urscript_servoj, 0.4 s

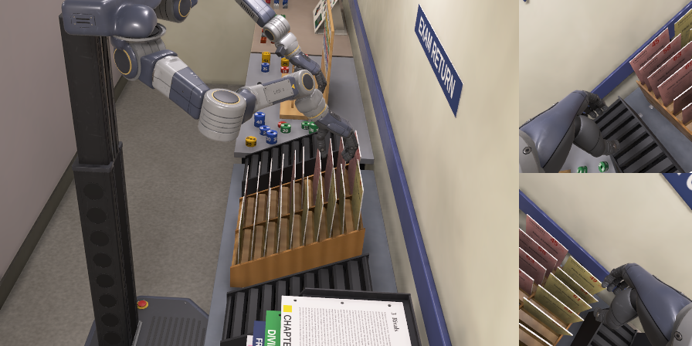R joints 40 81 -97 91 50 -59 55, 576 -136 1159, 1 -1 -100, 99 13 1, 41, tips 15 19 124, 21 75 125, 4 75 126, -12 75 122, -28 78 109. L joints 65 100 -125 97 65 -22 47, 511 332 1120, 0 -1 -100, -99 11 0, 60, tips 15 -9 125, 21 -84 125, 4 -85 126, -12 -85 122, -28 -87 109. Torso joints 823. Base. Camera 422 -1627 2014, -3 85 -53, 100 5 3
servoj([0.6931, 1.4162, -1.6958, 1.5951, 0.8766, -1.0278, 0.9649]) # right
rq_move(146) # right
set_thumb([0.015, 0.019, 0.124]) # right
set_index([0.021, 0.075, 0.125]) # right
set_middle([0.004, 0.075, 0.126]) # right
set_ring([-0.012, 0.075, 0.122]) # right
set_little([-0.028, 0.078, 0.109]) # right
servoj([1.1405, 1.7411, -2.1869, 1.6884, 1.1282, -0.3790, 0.8139]) # left
rq_move(96) # left
set_thumb([0.015, -0.009, 0.125]) # left
set_index([0.021, -0.084, 0.125]) # left
set_middle([0.004, -0.085, 0.126]) # left
set_ring([-0.012, -0.085, 0.122]) # left
set_little([-0.028, -0.087, 0.109]) # left
set_torso([0.823])
set_base([0.000, 0.000, 0.0000])

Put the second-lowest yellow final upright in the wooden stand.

servoj([0.9130, 1.4910, -1.6598, 1.8152, 0.9641, -1.0760, 0.9410]) # right
rq_move(144) # right
set_thumb([0.015, 0.018, 0.124]) # right
set_middle([0.004, 0.075, 0.125]) # right
set_ring([-0.012, 0.076, 0.122]) # right
servoj([1.1375, 1.7422, -2.1881, 1.6855, 1.1321, -0.3783, 0.8121]) # left
rq_move(97) # left
set_thumb([0.015, -0.010, 0.125]) # left
set_little([-0.028, -0.086, 0.109]) # left
set_base([0.000, 0.000, 0.0001])
